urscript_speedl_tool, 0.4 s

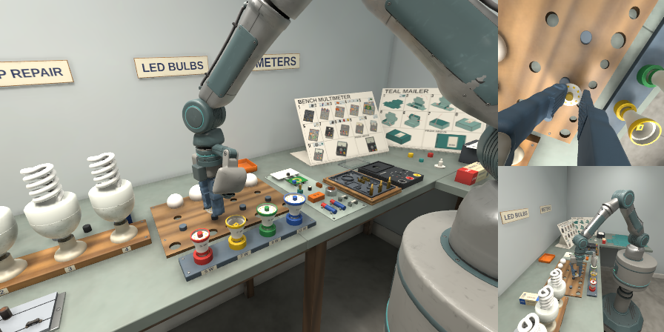R -102 336 548, 1 100 -1, 63 -2 -77, 24. Base. Camera 385, -2 37 93, 100 6 0

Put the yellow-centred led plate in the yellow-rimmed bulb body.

speedl(in_tool([-0.024, 0.202, -0.101, -0.25, -0.01, 0.00]), a=5)
rq_move(192)
set_base([0.000, 0.000, 0.000])
